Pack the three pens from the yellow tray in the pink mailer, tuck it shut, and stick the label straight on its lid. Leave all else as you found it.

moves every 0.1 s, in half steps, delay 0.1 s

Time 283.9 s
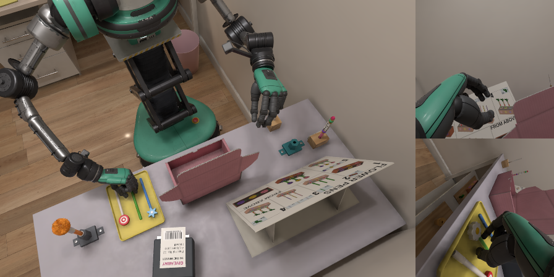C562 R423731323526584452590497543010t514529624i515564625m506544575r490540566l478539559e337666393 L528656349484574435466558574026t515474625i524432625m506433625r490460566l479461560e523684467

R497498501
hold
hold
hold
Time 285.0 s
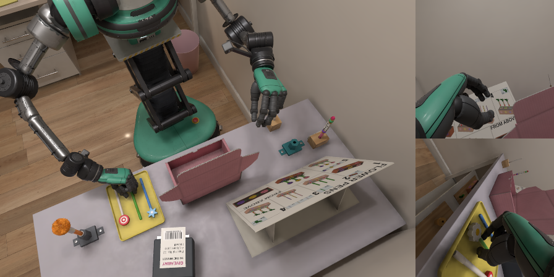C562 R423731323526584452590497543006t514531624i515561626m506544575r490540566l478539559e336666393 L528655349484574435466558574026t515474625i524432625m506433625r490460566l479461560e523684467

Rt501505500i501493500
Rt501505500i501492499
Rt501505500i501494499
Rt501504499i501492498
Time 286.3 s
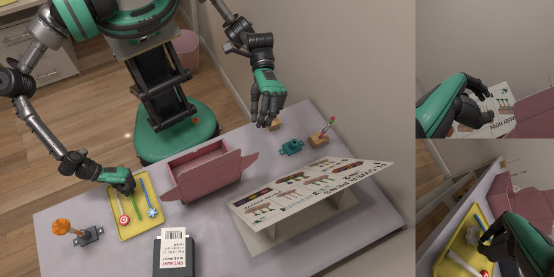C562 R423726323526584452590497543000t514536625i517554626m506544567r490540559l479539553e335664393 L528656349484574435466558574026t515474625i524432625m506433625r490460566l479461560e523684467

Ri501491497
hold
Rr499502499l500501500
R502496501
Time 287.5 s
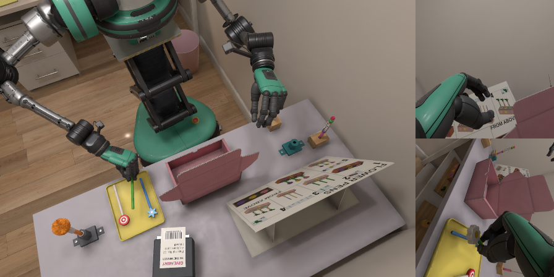C562 R430711333506583445600494503000t515536625i517555626m506544565r490542558l479541552e329653394 L528656349484574435466558574026t515474625i524432625m506433625r490460566l479461560e523684467

R542452525498554495500
R556454528498564495500
R573454528496570494500t502510497i501489497
R590462528498568495500t503512497i502488496m500501499
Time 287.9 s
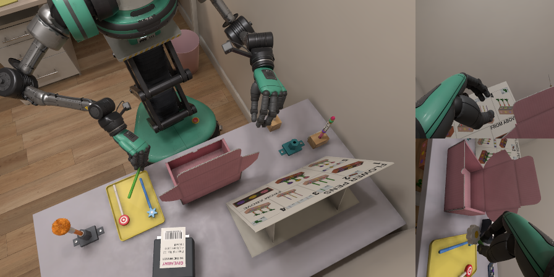C562 R440702339486582445592490462000t515536624i516555627m506544565r490542558l479541552e342674394 L528656349484574435466558574026t515474625i524432625m506433625r490460566l479461560e523684467

R606472525499560497500t503513496i502486495r500500499l500500499
R620486521499556497500t503516494i502487495m500501499
R627496519497556497500t503518494m500500499r500501499
R628504516497556497500t502517495i501491497r500501499
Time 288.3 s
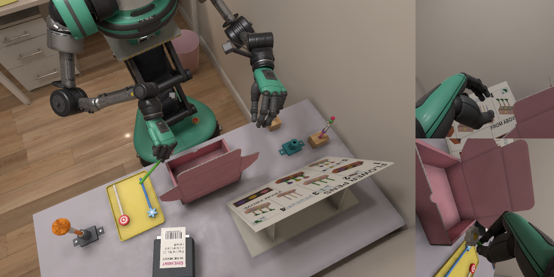C562 R459698342470583452572487432000t515534625i517551625m506545564r490542557l478541551e371688391 L528656349484574435466558574026t515474625i524432625m506433625r490460566l479461560e523684467

R617514510498548499500t502518494i502489496m500500499
R597534500498534499500t502519494i502488496
R577554491498520499500
R561572483500512500500
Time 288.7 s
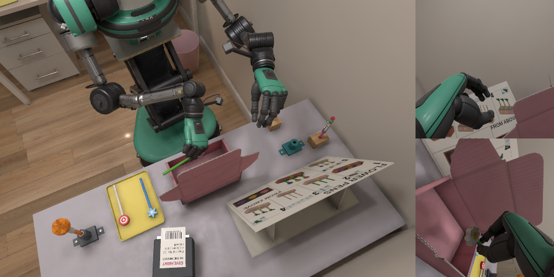C562 R481702343458583463547485413000t515535625i517552626m506545563r490543556l478541551e405687394 L528656349484574435466558574026t515474625i524432625m506433625r490460566l479461560e523684467

R549576481500508500500t503518494
R538566484500504500500
R526546488500502500500e525484500
R513524492
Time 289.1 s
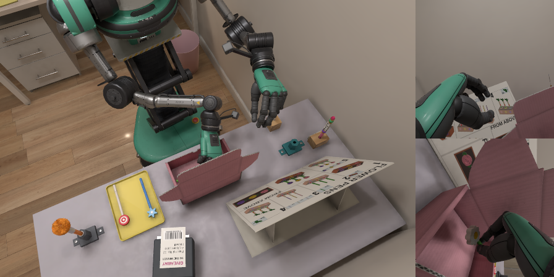C562 R491716340456583465542485410000t515535625i516552626m506545563r490543556l478541551e418683398 L528656349484574435466558574026t515474625i524432625m506433625r490460566l479461560e523684467

R503510497
Rt502516495i502488496
Rt502512496i501493498
Rt502510497i501494498m500500501
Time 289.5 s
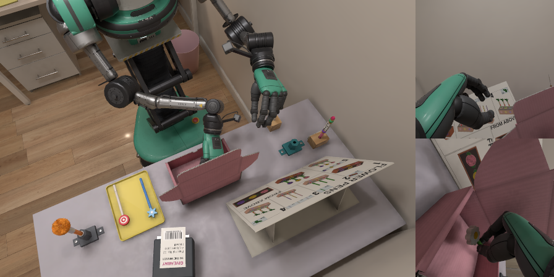C562 R491717339456583465542485411000t515535625i516553626m506545563r490543556l478541551e418683397 L528656349484574435466558574026t515474625i524432625m506433625r490460566l479461560e523684467

Rt502511496r500500501
R501516498t502511497m500499502r500499501l501500501e499498496
R499536496e498494493
R499550496e501496496
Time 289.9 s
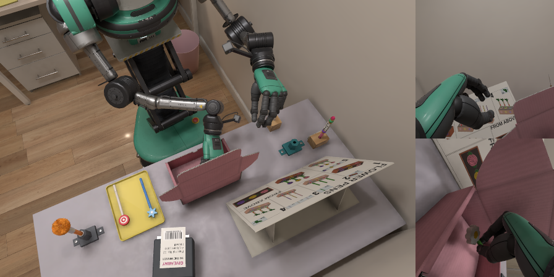C562 R491719339456583465542485411000t515535625i516553626m506544564r490542557l479541552e418683397 L528656349484574435466558574026t515474625i524432625m506433625r490460566l479461560e523684467

R499548496e503496499
R501540498e503496497
R501526498t501510497i501495499e501494496
R500514500t500504499i500498500e501496498
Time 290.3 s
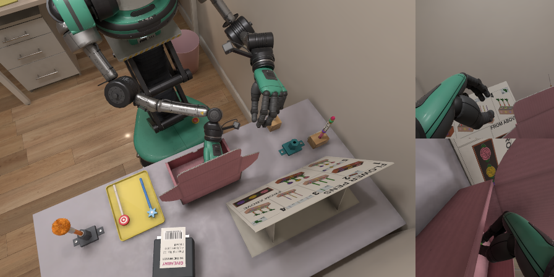C562 R491728338456583465542485411000t515535625i516553626m506544565r490542557l479541552e419682396 L528656349484574435466558574026t515474625i524432625m506433625r490460566l479461560e523684467

Rt500499500i500501500
hold
Rt501498500i500502500
Rt500499500i499504501
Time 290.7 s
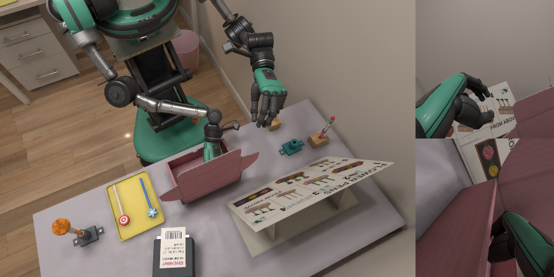C562 R491730338456583465542485411002t515532625i517552626m506544565r490542557l479541552e419681396 L528656349484574435466558574026t515474625i524432625m506433625r490460566l479461560e523684467

Rt500497500i499507501
Rt500495499i498516500m500499504r500500502l500499502
Rt500498499i499510499m500500506r500497504l501497503
Rt500501499i500504498m500500506r500498506l500498505
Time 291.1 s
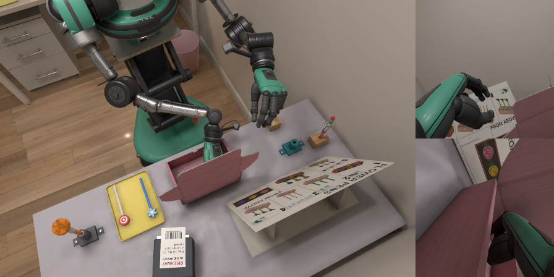C562 R491730338456583465542485411009t515528625i515561627m506543567r490542559l479541553e419681396 L528656349484574435466558574026t515474625i524432625m506433625r490460566l479461560e523684467

R500500500t500504500i500499499m500500505r500500504
Rr500501503l500500503
Rt500502500m500500502r500500502
R500500500498500499500r500500502l500500502
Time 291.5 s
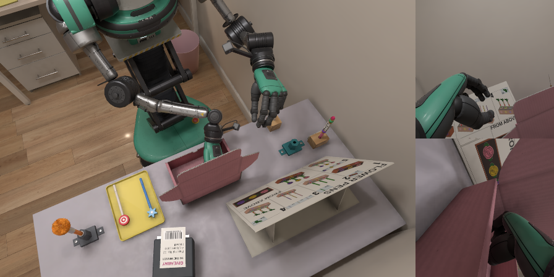C562 R491730338456583465542485411006t515531625i515562625m506543573r490541564l479539558e419681396 L528656349484574435466558574026t515474625i524432625m506433625r490460566l479461560e523684467

Rm500500501
Rr500500501
R499498502
R500484500
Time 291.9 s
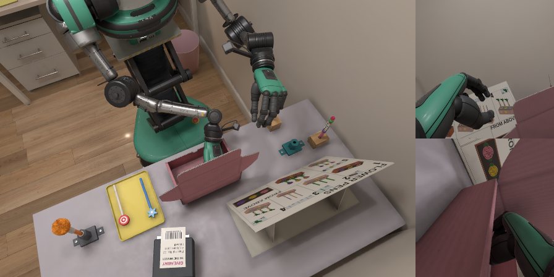C562 R491730338456583465542484411006t515532624i515562625m506543574r490540566l478539560e419681396 L528656349484574435466558574026t515474625i524432625m506433625r490460566l479461560e523684467

R500464500
R499438504
R495418509t500498500i500502500
R481412510502494501500
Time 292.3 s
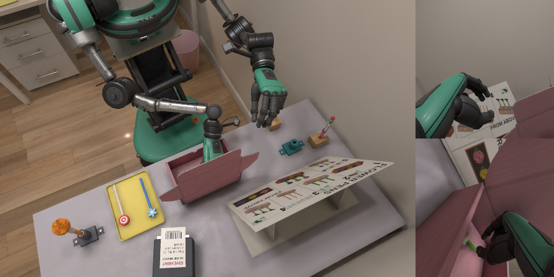C562 R491719339456583464542484411007t515531624i515562625m506543574r490540566l478539560e417681394 L528656349484574435466558574026t515474625i524432625m506433625r490460566l479461560e523684467

R464418511502484501500t500498500
R441440498501462503500e397510455
R420460480502440505500
R405480469502426507500
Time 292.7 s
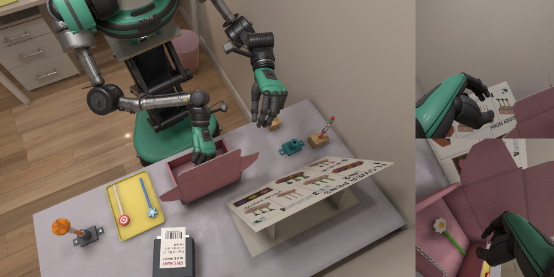C562 R481706339465582455563486424009t515530625i515564625m506543574r490540566l478539560e397682386 L528656349484574435466558574026t515474625i524432625m506433625r490460566l479461560e523684467

R403488464502422507500
R403498464504420508500
R403508464504420506500e327426492
R406520465504424506500
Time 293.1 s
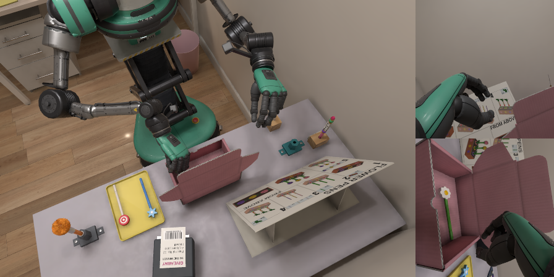C562 R462705331489582443595492469009t515530625i515564625m506543574r490540566l478539560e361674382 L528656349484574435466558574026t515474625i524432625m506433625r490460566l479461560e523684467

R412528467505430504500
R420530468503436503500
R430528469504446501500
R438528472504454501500
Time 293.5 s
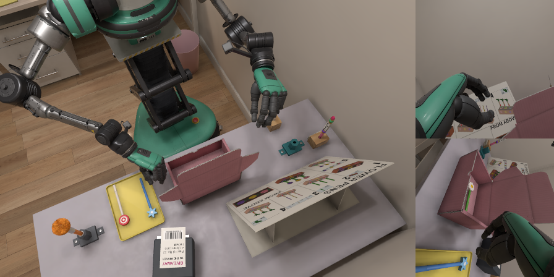C562 R448711326509583444599495509009t515529625i515564625m506543574r490540566l478539560e345661383 L528656349484574435466558574026t515474625i524432625m506433625r490460566l479461560e523684467

R444530472502456501500
R452542473502462501500
R464556475502468501500
R483556481500480500500
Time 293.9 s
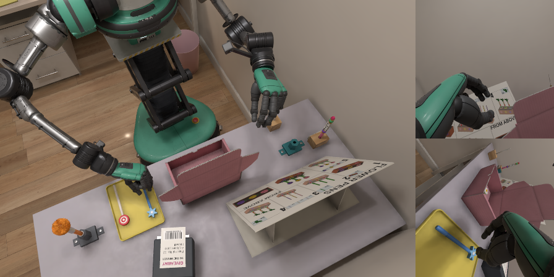C562 R437720320524584451592496539009t515529625i515564625m506543574r490540566l478539560e342658384 L528656349484574435466558574026t515474625i524432625m506433625r490460566l479461560e523684467

R496546488
R502526494
hold
R500500500
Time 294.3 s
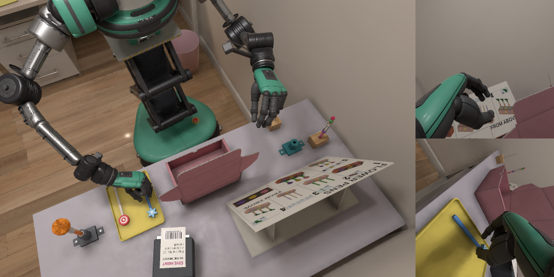C562 R437726318526584452591496542009t515529625i515564625m506543574r490540566l478539560e345662383 L528656349484574435466558574026t515474625i524432625m506433625r490460566l479461560e523684467

hold
R500500500
R501508496
R503516492500498500500
R503520492
R502518494
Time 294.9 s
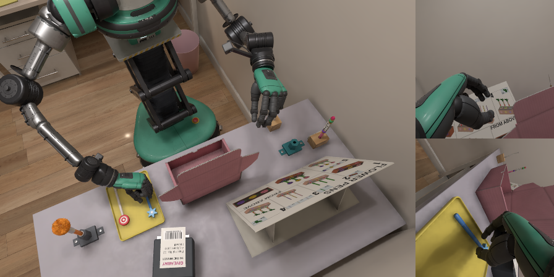C562 R437729317526583452590496543009t515529625i515564625m506543574r490540566l478539560e347664383 L528656349484574435466558574026t515474625i524432625m506433625r490460566l479461560e523684467

R498512495
R493504495
R492500497
R494500498
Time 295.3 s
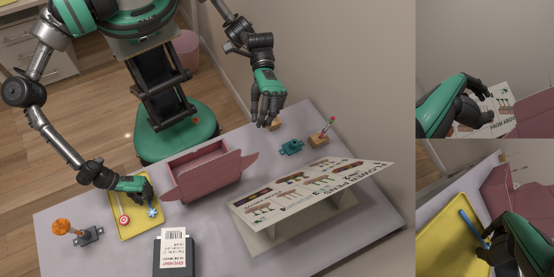C562 R437731316526584452590496543009t515529625i515564625m506543574r490540566l478539560e347665383 L528656349484574435466558574026t515474625i524432625m506433625r490460566l479461560e523684467

R500506500
R506512502e506500496
R508512503
Rt501504500i500498500
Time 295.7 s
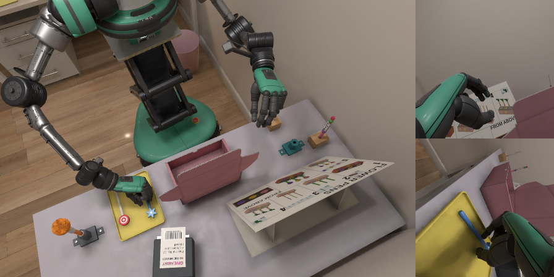C562 R437731316526583451590496543010t514528625i515564625m506543574r490540566l478539560e348665383 L528656349484574435466558574026t515474625i524432625m506433625r490460566l479461560e523684467

Rt502507500i500496500
Ri500495500
Rt502508500i500495500
Rt503508499i501494500
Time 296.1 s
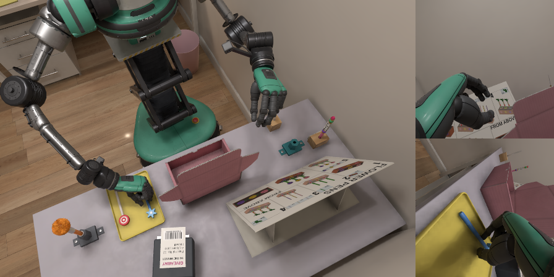C562 R437731316526583451590497543007t512530625i515561626m506543574r490540566l478539560e348665383 L528656349484574435466558574026t515474625i524432625m506433625r490460566l479461560e523684467

Rt503509499i501494500
Rt502508499i501493499
Rt501502500i501493499
R497510497501500503500t502505498i501493497
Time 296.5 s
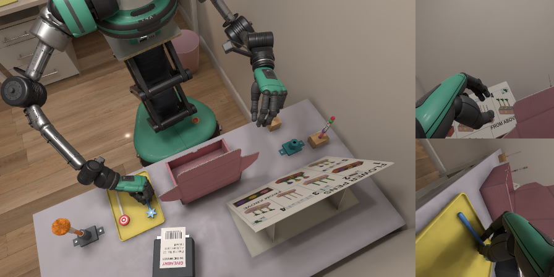C562 R438731317527583451590496543000t514537625i516558626m506543574r490540566l478539560e348665383 L528655349484574435466558574026t515474625i524432625m506433625r490460566l479461560e523684467

Rt502510496i502488495m500500497r500500497l501501498
Rt503515494i503483493
R496500499t502513495m500500497r500500497l501501497
R496488499t502512496m500500497r500500497
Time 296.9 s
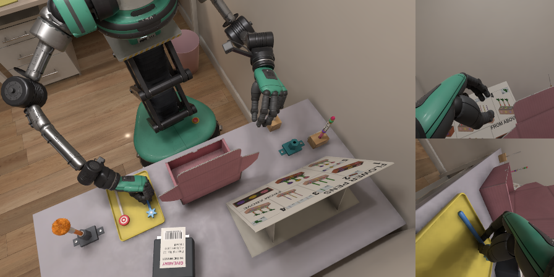C562 R438731317527583452590496543000t514539624i516557626m506544572r490540563l479540558e348665383 L528656349484574435466558574026t515474625i524432625m506433625r490460566l479461560e523684467

R499472497i503484494m500500497l500500498
R500458500t502509497i502489496m500500497r500500497l500500498
R499468502t501506498i501494498m500500497l500500498
Rm500500497r500501497l500501498
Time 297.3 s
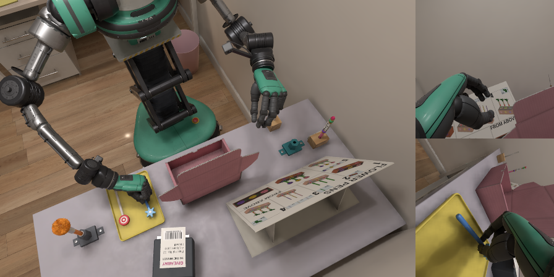C562 R437726316526584452590497543000t514537624i516555625m507544568r490540560l479540555e346662382 L528656349484574435466558574026t515474625i524432625m506433625r490460566l479461560e523684467

Rt501507498m500500497l500501498
R501500498m500501498
R500498500
R499484510500506500500
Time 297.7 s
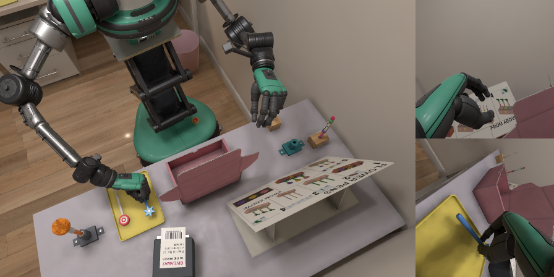C562 R437725316526584452590497543000t514537624i516556625m507544565r490541558l478541553e346662382 L528656349484574435466558574026t515474625i524432625m506433625r490460566l479461560e523684467

R499470521500514500500
R501462528499526502500
R506464532501538503500
R510464533501544503500t501509498i501493498r500501500
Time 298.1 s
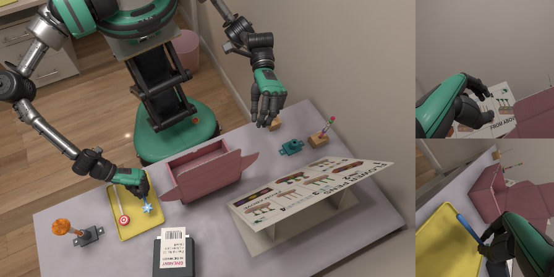C562 R437720320519584449595498531000t514537624i516556625m507545565r490541558l478541553e340655384 L528656349484574435466558574026t515474625i524432625m506433625r490460566l479461560e523684467

R513462534501548503500t501510497i501491497r499501499
R514460533501550503500t502511496i502489496m500500499l500500499
R516458533499554502500t502512496i502487495r500501499
R525458536499560502500t502513496i502486495m500500498r500501499l500501499
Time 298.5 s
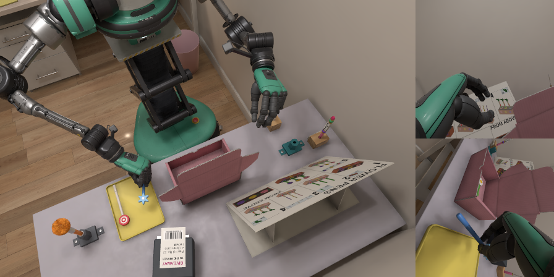C562 R439712328500585447600499498000t514538624i516556626m507545564r490542557l478541552e339655384 L528656349484574435466558574026t515474625i524432625m506433625r490460566l479461560e523684467

R539458541501568503500t502514495i502486494
R556462541501574503500
R572470542501576504500
R591482543501574504500i502486495
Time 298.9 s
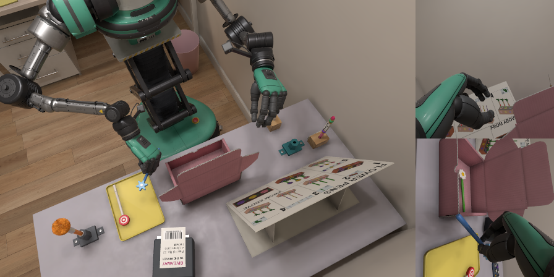C562 R446704336475585454588500452000t514538624i516555625m507545563r490543556l478542551e357667379 L528656349484574435466558574026t515474625i524432625m506433625r490460566l479461560e523684467

R606494542502572505500
R607510533502564505500
R598526524502552505500
R581546510501534504500
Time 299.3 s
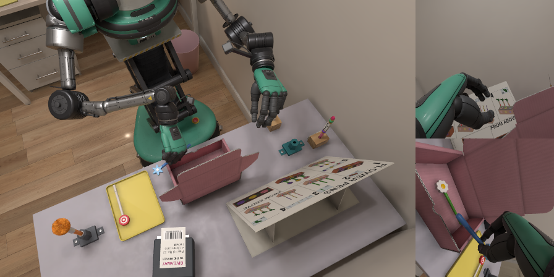C562 R466703343455585472556503417000t514538624i516555626m507545563r490543556l478542551e393675379 L528656349484574435466558574026t515474625i524432625m506433625r490460566l479461560e523684467

R566560498499520504500
R549560492499510502500
R535548491500506500500
R519530494
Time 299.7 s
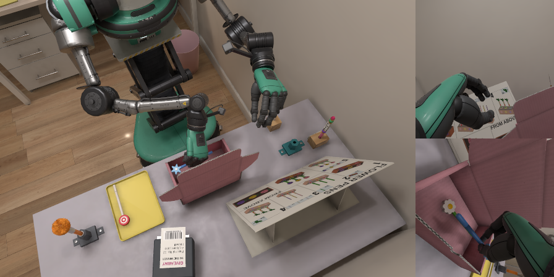C562 R478714343449584479543504410000t514538624i516555626m507545563r490543556l478542551e408676384 L528656349484574435466558574026t515474625i524432625m506433625r490460566l479461560e523684467

R507512498
Rt502512496i502488495r500500499
Rt501507498i501492497l500500499
R500502500t501506498i501494498m500500501r500500501l501500500
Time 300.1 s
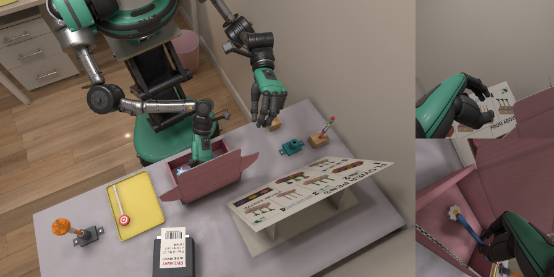C562 R480716342449584479543503410000t514538624i516555625m507545563r490543556l478542551e409676385 L528656349484574435466558574026t515474625i524432625m506433625r490460566l479461560e523684467

R501520496l501499501
R503542492m500500502
R503556492
R505554493i501492498
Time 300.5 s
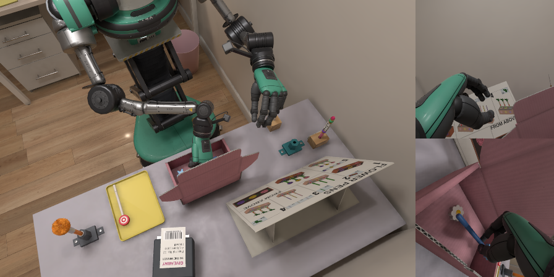C562 R480722341449584479543504410000t514537624i516556626m507545564r490543557l479541552e410678387 L528656349484574435466558574026t515474625i524432625m506433625r490460566l479461560e523684467

R504542495
R501530498t501505498i501494498
R499516502t500502499i500498499
R499506502t501500500i500501500
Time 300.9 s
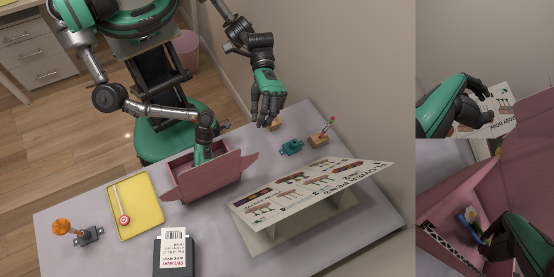C562 R481730340449584479543504410000t514537624i516555626m507545565r490543557l479541552e411679388 L528656349484574435466558574026t515474625i524432625m506433625r490460566l479461560e523684467

Rt500499500i500502500
Rt500499500i500502500
Rt500498500i500503500
Rt500497500i499505500
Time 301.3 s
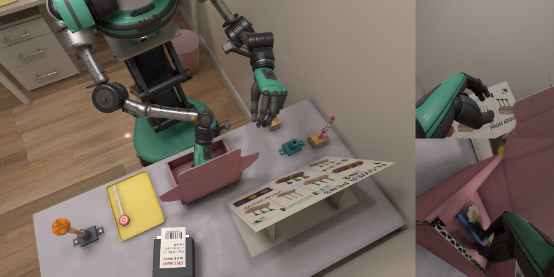C562 R481731340450584479543503410001t514535624i516557626m507545565r490543557l479541552e411679389 L528656349484574435466558574026t515474625i524432625m506433625r490460566l479461560e523684467

Ri499505500
Ri499505500
Ri500501500
hold
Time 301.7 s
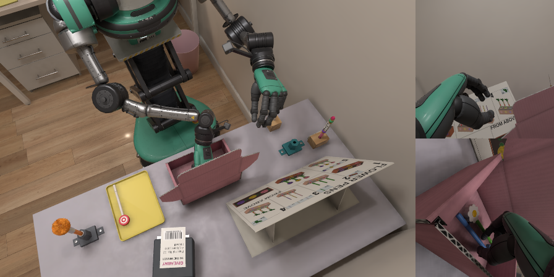C562 R481731340450584479543503410006t514532624i515562626m507545565r490543557l479541552e411679389 L528656349484574435466558574026t515474625i524432625m506433625r490460566l479461560e523684467

hold
R500480500i500499500e499490491
R500456500e497484484
R501428498i499500500m500500502r500499502l500499502
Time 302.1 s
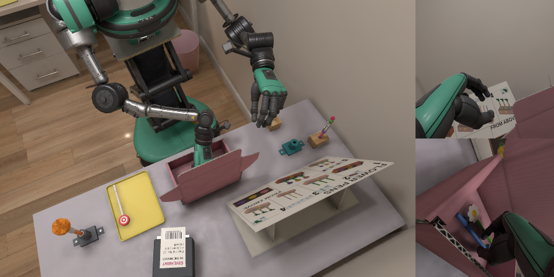C562 R481728340450584479543503410006t514532624i516562626m507545565r490543557l479541552e410678387 L528656349484574435466558574026t515474625i524432625m506433625r490460566l479461560e523684467

R496412499500498500500t501497500i500503500r500498504
R480408491500488500500m500498505r500500504l500498505
R455420482501472498500i500502500m500499504r500500504
R420446468501452498500r500501503l500500503
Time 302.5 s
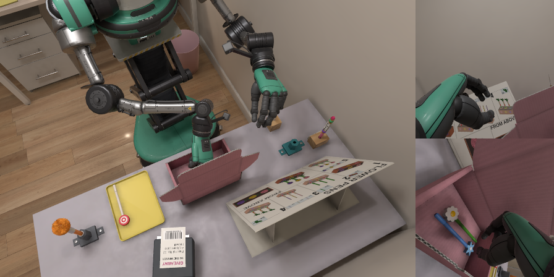C562 R480713340451584477546503411009t514530624i515564626m507544567r490541561l478540555e407675383 L528656349484574435466558574026t515474625i524432625m506433625r490460566l479461560e523684467

R393468460499434497500m500500502r500500502l501500502e317484465
R378482455499424496500m499500502r500500502e292466482
R376490456499420496500m499500502l501500502e291444505
R377502457499420496500m500500502r500499501l500500501e309426526
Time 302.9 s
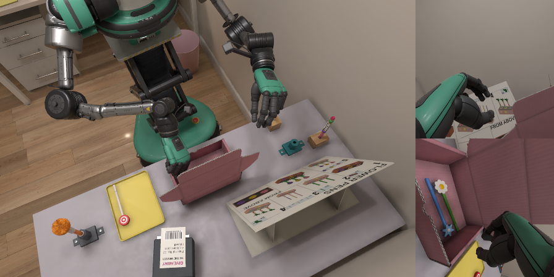C562 R458705331469584456583501444010t515529624i515565626m506543571r490542564l479539559e364668377 L528656349484574435466558574026t515474625i524432625m506433625r490460566l479461560e523684467

R383512459499424496500m500500502r500499501e338412538
R399516460499436496500m500500502
R416520466499448496500r500499501
R426526470501454496500
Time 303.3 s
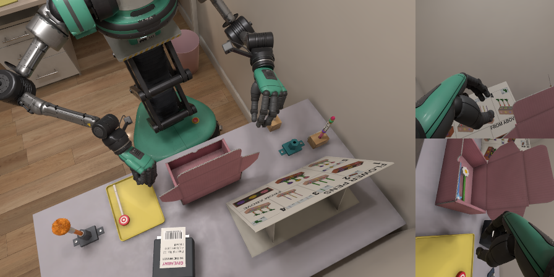C562 R437707323495584446600499490010t515529624i515565626m506543574r490541565l479539559e338653384 L528655349484574435466558574026t515474625i524432625m506433625r490460566l479461560e523684467

R430526471501458498500
R433524472501460498500
R437524474499462497500
R441526475499462496500
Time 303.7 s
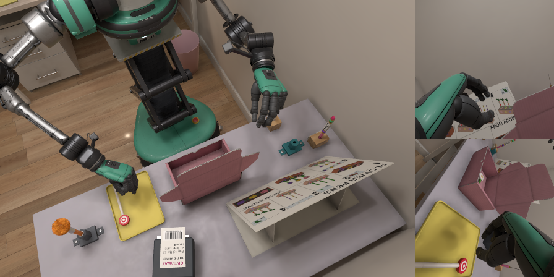C562 R425712318510584447599498516010t515529624i515565626m506543574r490540566l479539559e334648387 L528656349484574435466558574026t515474625i524432625m506433625r490460566l479461560e523684467

R447538475499464497500e510534501
R458552475501468498500e523548495
R477558481501480498500e526542492
R495548485e524532492
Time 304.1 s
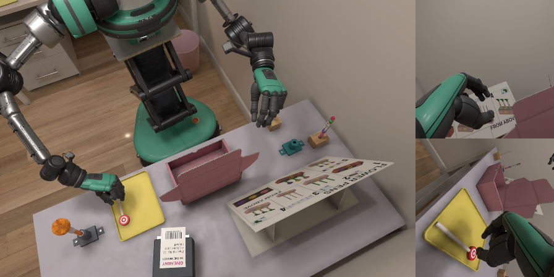C562 R414722312525584452591496541010t515529624i515565626m506543574r490540566l479539559e337656387 L528656349484574435466558574026t515474625i524432625m506433625r490460566l479461560e523684467

R502528494
hold
hold
hold
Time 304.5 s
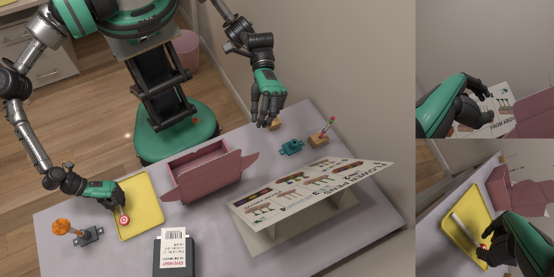C562 R414727311526584452590496543010t515529624i515565626m506543574r490540566l479539559e338658386 L528656349484574435466558574026t515474625i524432625m506433625r490460566l479461560e523684467

R504508501
R508516501500498500500
R508520501
R504516499
